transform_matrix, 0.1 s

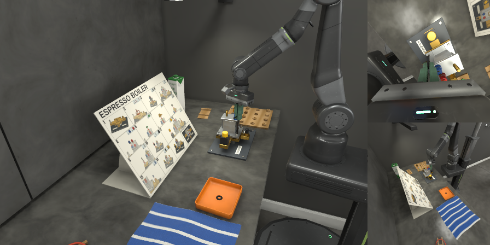R 407 30 161, 0 -1 -100, 96 -29 0, 4. Base. Camera 86 998 664, 47 -75 -46, -86 -51 -4
matrix: 0.294 0.956 -0.002 0.407 0.956 -0.294 -0.007 0.030 -0.007 0.000 -1.000 0.161; gripper: 0.004
base: 0.000 0.000 0.000

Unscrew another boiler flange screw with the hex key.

matrix: 0.485 0.874 -0.004 0.408 0.874 -0.485 -0.006 0.030 -0.007 0.000 -1.000 0.158; gripper: 0.000
